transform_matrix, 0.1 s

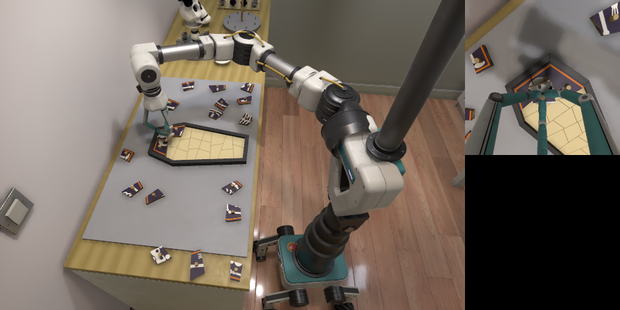R 615 -356 77, 0 0 -100, -97 -23 0, 7, tips 0 -9 199, 8 5 199, -9 5 199. Base. Camera 404 399 920, -4 -59 -80, -100 8 -1
matrix: 0.235 -0.972 0.000 0.615 -0.972 -0.235 -0.001 -0.356 0.001 0.000 -1.000 0.077; gripper: 0.007; thumb: 0.000 -0.009 0.199; index: 0.008 0.005 0.199; middle: -0.009 0.005 0.199
base: 0.000 0.000 0.000

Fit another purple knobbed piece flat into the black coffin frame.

matrix: 0.584 -0.812 0.000 0.592 -0.812 -0.584 0.000 -0.351 0.001 0.000 -1.000 0.074; gripper: 0.000; thumb: 0.000 0.002 0.195; index: -0.006 -0.003 0.193; middle: 0.007 -0.005 0.193
